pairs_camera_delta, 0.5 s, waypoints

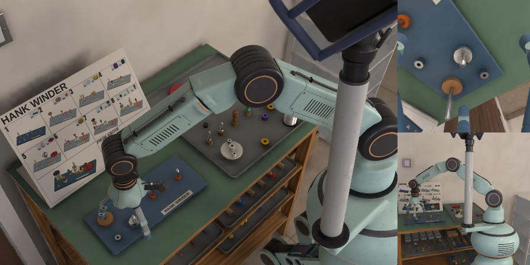R -177 214 1238, 0 65 76, -43 69 -58, 142, tips 0 -80 147, 69 40 147, -69 40 147. Base. Camera 1162, 0 -65 -76

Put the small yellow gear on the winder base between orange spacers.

position x=+3 y=-19 z=-11 grip=-20 thumb thumb_x=+0 thumb_y=+11 thumb_z=+0 index index_x=-10 index_y=-6 index_z=-1 middle middle_x=+9 middle_y=-5 middle_z=-1
